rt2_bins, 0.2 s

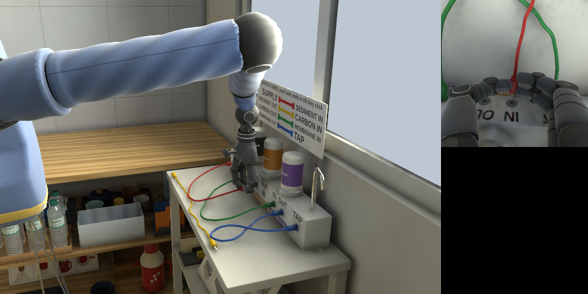R 782 -121 47, -1 1 -100, 14 99 1, 7, tips 0 -16 158, 15 13 161, -15 13 160. Base. Camera 111 -1188 641, 45 83 -33, 88 -48 0

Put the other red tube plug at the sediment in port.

0 134 126 128 127 127 128 255 128 128 128 128 128 128 128 128 128 128 128 128
